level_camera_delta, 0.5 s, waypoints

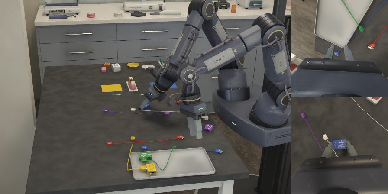R 8 776 1661, -48 82 32, 56 0 83, 44. L 188 710 1274, 16 97 -17, -42 22 88, 31. Camera 1616, 0 41 91, 100 -1 0

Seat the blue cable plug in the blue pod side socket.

R500501500500500500490 L580513514527556490500
